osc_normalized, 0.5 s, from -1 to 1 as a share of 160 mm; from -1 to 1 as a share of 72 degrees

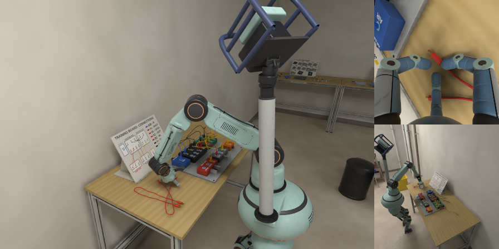R 461 67 840, 11 -63 -77, -14 75 -64, 20, tips 0 -18 132, 16 9 132, -16 8 132. Base. Camera -208 976 1661, 49 -78 -39, -85 -53 0

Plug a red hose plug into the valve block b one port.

[0.001, 0.000, 0.073, 0.000, 0.000, 0.000, 0.69, 0.000, 0.000, 0.000, 0.000, 0.000, 0.000, 0.000, 0.000, 0.000, 0.000, 0.000, 0.000]
